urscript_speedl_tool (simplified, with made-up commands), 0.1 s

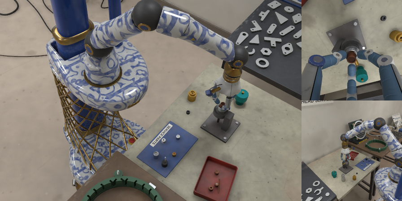R 301 1074 850, 0 100 1, -1 -1 100, 26, tips 0 -21 147, 18 10 147, -19 11 146. Base. Camera 1213, 2 78 62, 100 -2 0

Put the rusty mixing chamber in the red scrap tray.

speedl(in_tool([0.000, -0.005, 0.005, 0.00, 0.00, 0.00]), a=5)
rq_move(222)
set_thumb([0.000, 0.021, 0.000])
set_index([-0.016, -0.016, 0.001])
set_middle([0.011, -0.006, 0.000])
set_base([0.000, 0.000, 0.00])
